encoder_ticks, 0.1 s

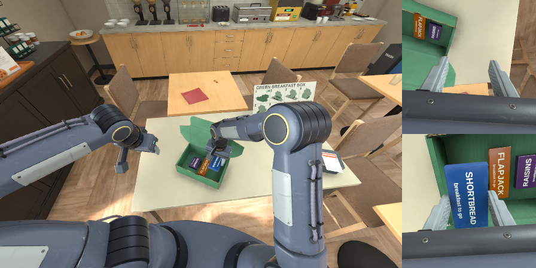R joints -34 52 -11 93 -13 46 53, 460 -6 124, -1 0 -100, 30 96 -1, 51. L joints -62 -22 -40 125 -44 66 36, 340 250 328, 34 0 -94, 0 100 0, 56. Torso joints 569. Base. Camera 50 14 781, 65 10 -75, 15 -99 0
1666,2635,1921,3111,1900,2567,2652,51,1344,1799,1596,3471,1550,2804,2452,56,569,0,0,2048

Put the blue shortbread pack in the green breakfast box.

1670,2650,1924,3099,1895,2561,2639,49,1345,1797,1598,3472,1549,2806,2453,56,570,0,0,2048
